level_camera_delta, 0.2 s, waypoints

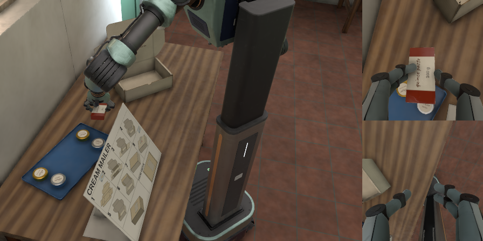R 224 951 1540, -13 99 -2, 98 13 11, 44, tips 0 -31 146, 12 30 146, -12 30 146. L -298 1046 1130, -11 93 36, 99 13 -2, 41, tips 0 31 145, 12 -19 144, -12 -35 147. Base. Camera 1944, 3 70 72, 100 -5 0

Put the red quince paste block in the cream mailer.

R500500500500500500501t500500500i500501500m500500500 L530489558501521502485t500487497i500500500m500518496 B500500500
